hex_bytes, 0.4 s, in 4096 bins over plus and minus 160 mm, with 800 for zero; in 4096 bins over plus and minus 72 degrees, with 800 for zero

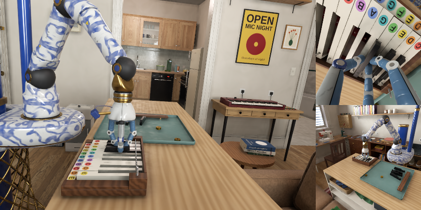R -98 289 636, 1 100 -5, -13 5 99, 10, tips 0 -17 147, 8 6 146, -10 7 146. Base. Camera 1209, 2 22 98, 100 -8 0

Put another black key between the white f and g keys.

8068018157FE7F9800FFF8007AB82581A83B8187F882680E800800800
